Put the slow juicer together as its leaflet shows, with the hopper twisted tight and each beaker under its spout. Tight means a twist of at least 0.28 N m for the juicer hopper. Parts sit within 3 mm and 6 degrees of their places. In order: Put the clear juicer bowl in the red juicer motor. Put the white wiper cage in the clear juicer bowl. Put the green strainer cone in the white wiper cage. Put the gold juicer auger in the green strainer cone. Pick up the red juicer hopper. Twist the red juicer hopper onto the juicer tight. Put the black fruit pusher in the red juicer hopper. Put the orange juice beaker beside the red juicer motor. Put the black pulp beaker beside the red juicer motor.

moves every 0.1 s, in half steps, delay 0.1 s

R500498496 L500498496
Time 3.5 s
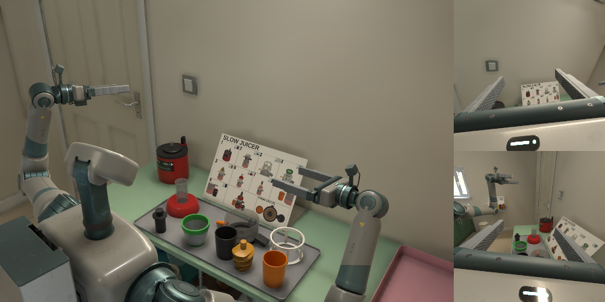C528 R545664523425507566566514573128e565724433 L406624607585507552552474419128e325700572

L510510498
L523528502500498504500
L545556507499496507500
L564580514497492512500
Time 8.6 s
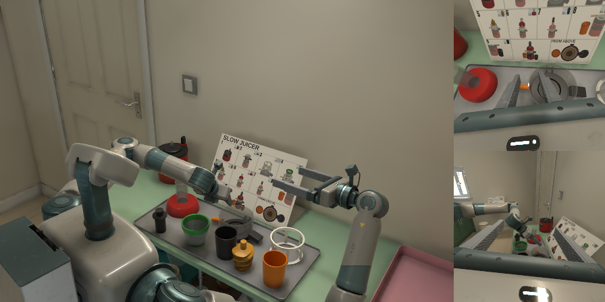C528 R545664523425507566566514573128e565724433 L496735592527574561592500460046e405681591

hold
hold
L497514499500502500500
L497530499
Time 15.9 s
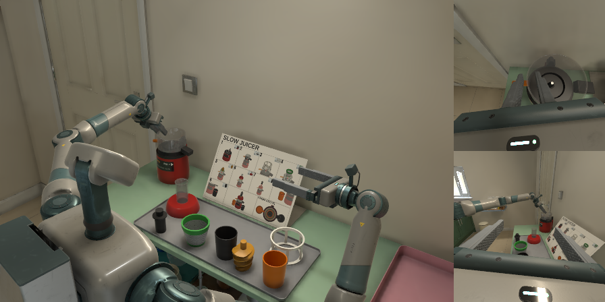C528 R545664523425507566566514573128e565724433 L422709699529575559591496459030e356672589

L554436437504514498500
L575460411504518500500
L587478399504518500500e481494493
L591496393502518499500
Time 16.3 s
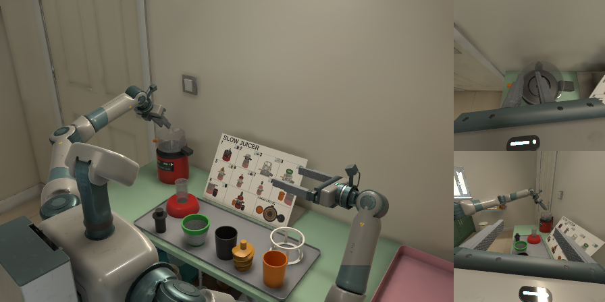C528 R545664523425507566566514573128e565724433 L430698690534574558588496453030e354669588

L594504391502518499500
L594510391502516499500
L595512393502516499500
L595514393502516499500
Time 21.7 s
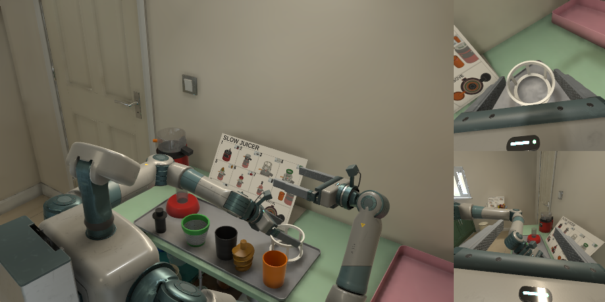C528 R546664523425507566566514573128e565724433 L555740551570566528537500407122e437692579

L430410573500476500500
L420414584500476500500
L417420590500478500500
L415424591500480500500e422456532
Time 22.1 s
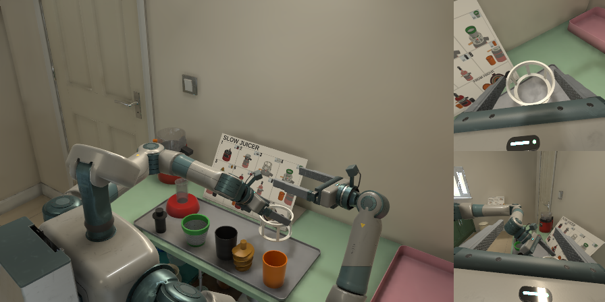C528 R545664523425507566566514573128e565724433 L544725564566565537549500413122e430683584

Re497496499 L412428590500480500500e418454528
L413430592502482499500e416454524
L411434593501482502500
L412438595501482502500
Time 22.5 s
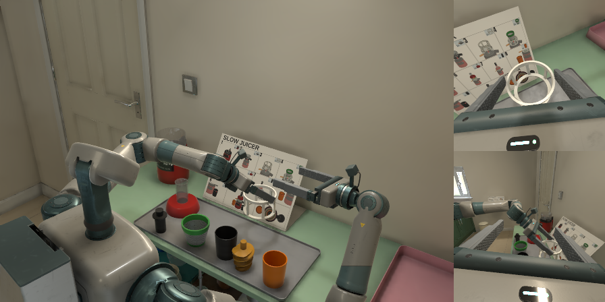C528 R545664523425507566566514573128e565724433 L530713579562565544558500419122e415675589

L410436596500482500500
L410440596500482500500e413472512
L408440596500482500500
L411444597500482500500
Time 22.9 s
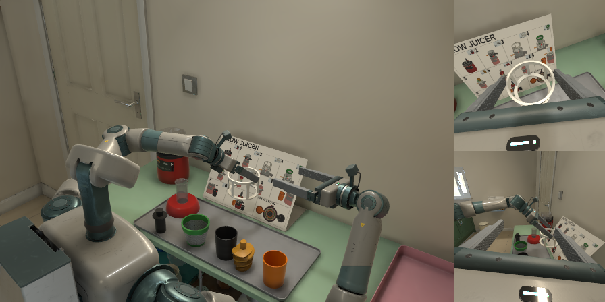C528 R545664523425507566566514573128e565724433 L515703596556565550567500425122e400670592

L409448598500482500500
L409450598500482500500
L408450599502480499500e428484497
L408452601503480501500e431484495
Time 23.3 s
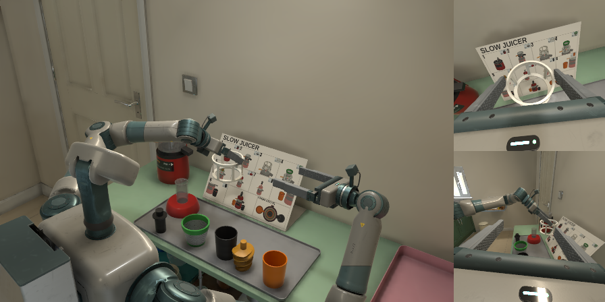C528 R545664523425507566566514573128e565724433 L499694613551566556574500433122e385666593

L408454601501480502500e439484493
L408458601500480500500e444494493
L409462603500480500500e446496493
L409464603502480499500e455498493
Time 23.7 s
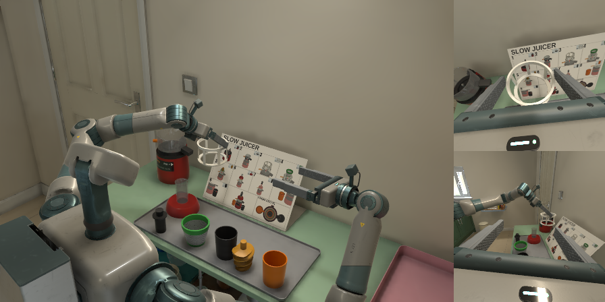C528 R545664523425507566566514573128e565724433 L484687631544566561581500442122e373664592

L407468604502480499500e459498493
L407472604502480499500e463500493
L406476606500478500500e471500494
L406480606500478500500e478500495
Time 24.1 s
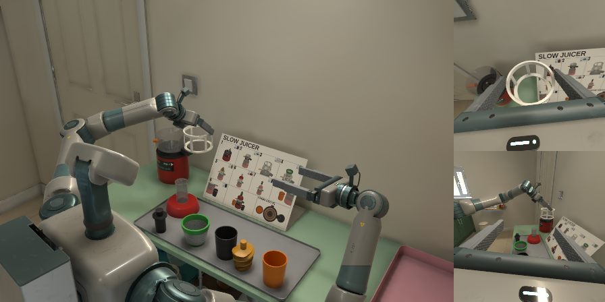C528 R545664523425507566566514573128e565724433 L468682650537566566588500452122e364663590

L409486607503476501500e485498496
L409492607503476501500
L409498607503474501500
L409504607502474499500
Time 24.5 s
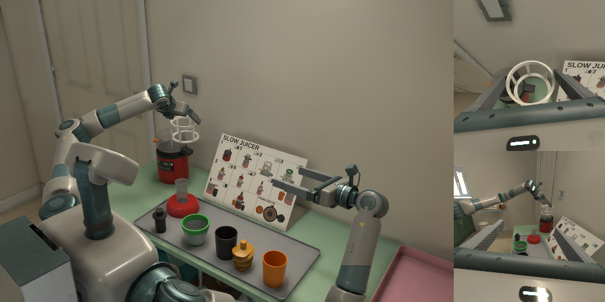C528 R545664523425507566566514573128e565724433 L452680669527566570593500464122e360663589

L418510598502474499500
L429514584502478499500
L446512563503482501500
L463510544501488502500
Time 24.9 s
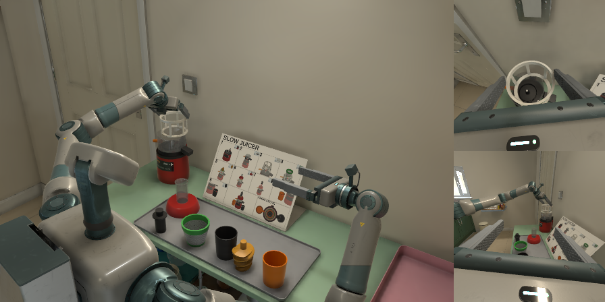C528 R545664523425507566566514573128e565724433 L438682686517566574598500478122e361664589

L480504523501492502500
hold
hold
hold
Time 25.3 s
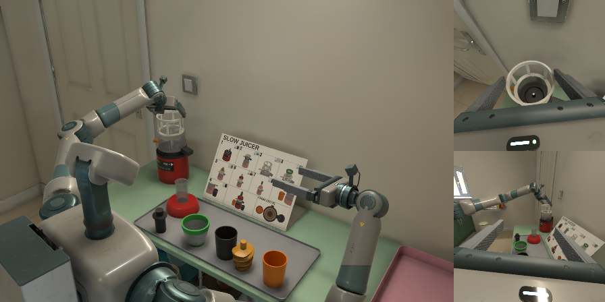C528 R545664523425507566566514573128e565724433 L435684691513566574598501482122e362665590

hold
hold
L502496495
L504496494
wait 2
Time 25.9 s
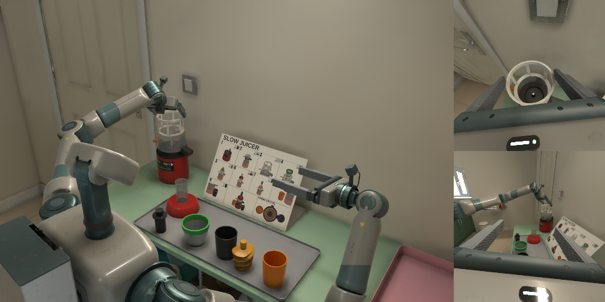C528 R545664523425507566566514573128e565724433 L435684690513566574598501482122e362665590

hold
L499516498
L497536499501498497500
L497558499
L496566497
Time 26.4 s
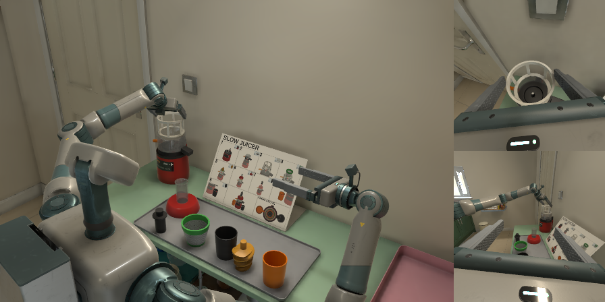C528 R545664523425507566566514573128e565724433 L435686690513565574598501483122e362666590

L498568496500500500500e494524501
L500566496e493520499
L500552496
L500538496
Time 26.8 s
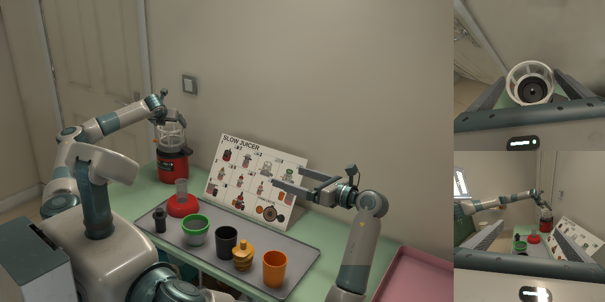C528 R545664523425507566566514573128e565724433 L435698690513565575599500483122e359670590

L498522496
hold
hold
hold
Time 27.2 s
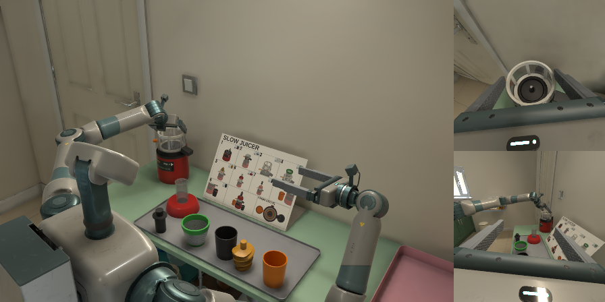C528 R545664523425507566566514573128e565724433 L435703690513565575599500483122e358672589

hold
L499500498500500500510
hold
hold
hold
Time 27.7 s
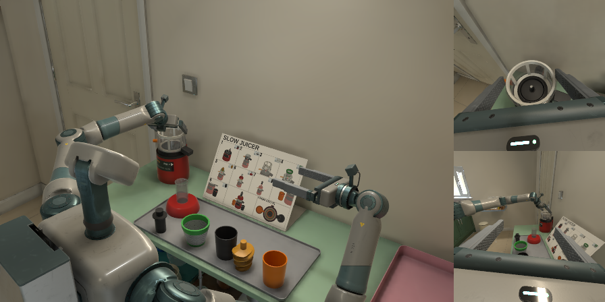C528 R545664523425507566566514573128e565724433 L435704690513565575599500483128e358672589

L501484493
L500464487
L507452463500508500500
L517454428498518501500
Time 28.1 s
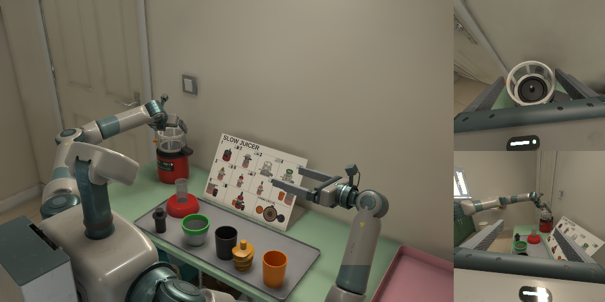C528 R545664523425507566566514573128e565724433 L435702690513565575599500483128e358672589

L529470393498530501500
L538490374496538500500
L541506368496542502500
L545518366496542502500
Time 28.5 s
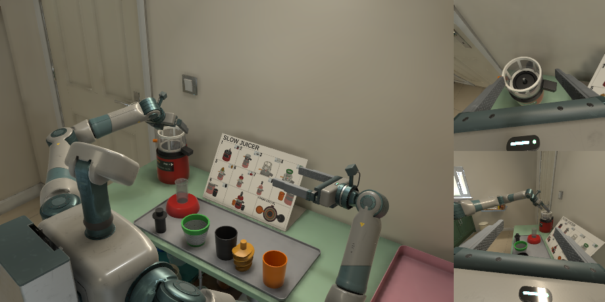C528 R545664523425507566566514574128e565724433 L439697675523566572595500469128e350671587

L545526366496542502500e453504480
L544530364495542503500
L544534364494544501500
L542538365495544503500
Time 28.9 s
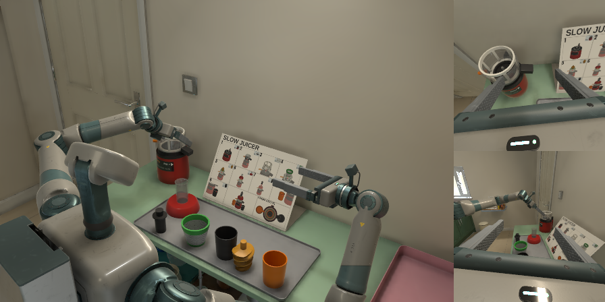C528 R545664523425507566566514573128e565724433 L446700653539567563585501447128e341672583

L540540366496544502500
L540542366496544502500
L540544366496544502500
L539548367496542502500
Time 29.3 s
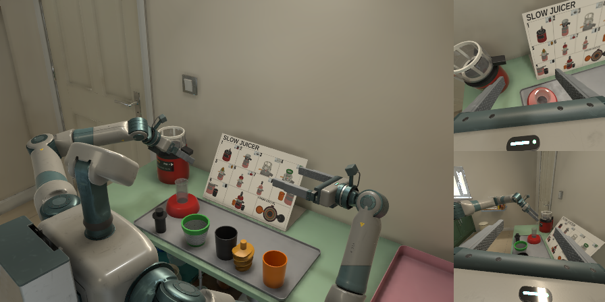C528 R545664523425507566566514573128e565724433 L453707630553569550569501427128e335674581

L539548367496542502500
L537550367497542504500e500508500
L535552368497542504500e506508504
L533552369497542504500e512510507
